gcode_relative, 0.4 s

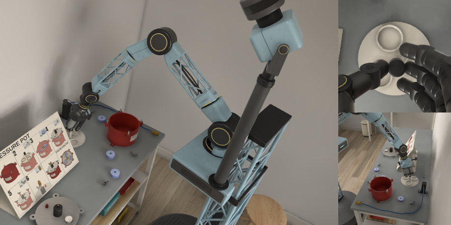R 786 270 86, 29 12 -95, 38 -92 0, 20, tips 0 -20 175, 30 15 176, 0 24 178, -30 15 176. Camera -314 1270 1355, 39 -72 -58, -77 -60 23

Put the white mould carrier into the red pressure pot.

G91 G1 X-6.8 Y-9.9 Z45.0 A-0.2 B0.0 C-1.9 S5.3
